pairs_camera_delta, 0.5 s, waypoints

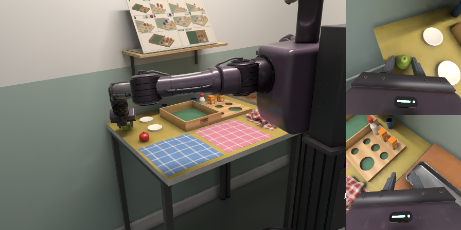R 448 -185 1609, -59 71 40, 19 -36 91, 41. L -225 49 1363, 0 49 87, 99 -9 5, 46. Base. Camera 539, -6 -93 -35

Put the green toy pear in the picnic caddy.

R: position x=+0 y=+0 z=+0 | L: position x=+1 y=-1 z=+0 grip=-11 | base forward=+0 left=+0 turn_left=+0.0
